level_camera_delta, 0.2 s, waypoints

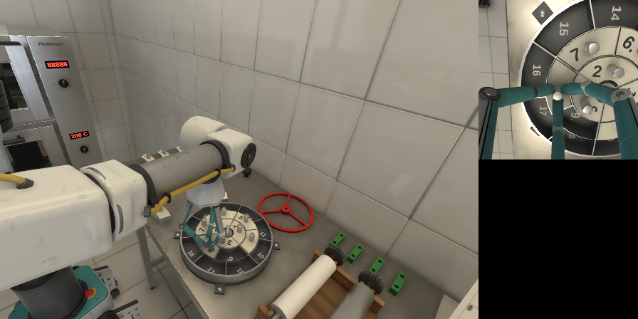R -51 489 402, 0 100 -1, 96 0 27, 9, tips 0 -12 199, 9 5 199, -9 5 199. Base. Camera 543, 4 51 86, 100 -7 0

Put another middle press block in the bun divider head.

R500499500500500500491t500504499i496497499m505497499 B500500500
